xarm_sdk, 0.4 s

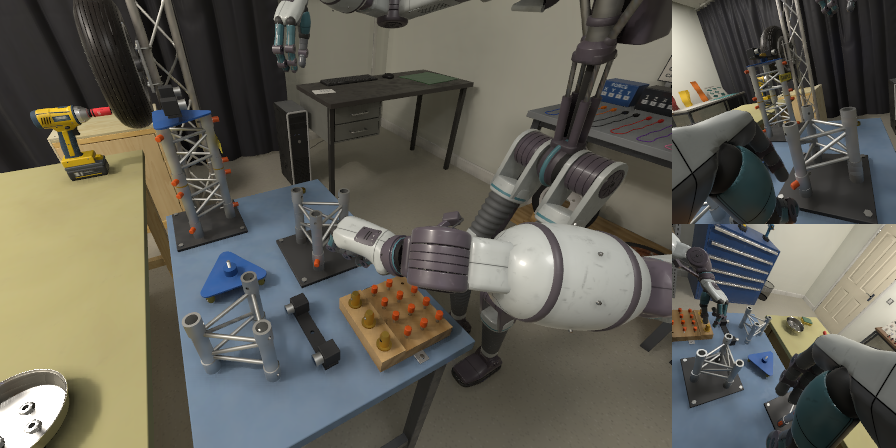R 562 -381 1136, 0 0 -100, 71 71 0, 44, tips 21 26 153, 34 90 154, 9 90 154. L 593 82 840, -6 -49 -87, -63 70 -35, 12, tips 21 -35 153, 23 -81 155, 9 -55 93. Base. Camera 797 528 1283, -29 -75 -60, -93 36 -1
right.set_servo_cartesian([562.2, -381.3, 1135.8, 179.9, 0.1, 134.9])
right.set_gripper_position(316)
right.move_thumb(21.1, 25.8, 152.8)
right.move_index(33.9, 90.4, 154.3)
right.move_middle(9.1, 90.4, 154.3)
left.set_servo_cartesian([592.9, 82.2, 839.6, -158.2, -20.5, -146.0])
left.set_gripper_position(84)
left.move_thumb(21.1, -35.5, 152.9)
left.move_index(23.2, -80.5, 154.8)
left.move_middle(8.9, -54.7, 93.1)
base.move(0.0, 0.0, 0.0)

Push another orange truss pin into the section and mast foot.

right.set_servo_cartesian([562.1, -381.3, 1136.0, 180.0, 0.2, 134.9])
right.set_gripper_position(319)
right.move_thumb(21.1, 25.0, 152.7)
right.move_index(33.9, 90.8, 154.3)
right.move_middle(9.1, 90.3, 154.3)
left.set_servo_cartesian([563.6, 93.5, 862.5, -153.5, -7.5, -158.6])
left.move_thumb(20.9, -34.8, 152.6)
left.move_index(23.1, -80.5, 154.8)
left.move_middle(8.8, -54.7, 93.2)
base.move(-0.1, 0.0, 0.0)
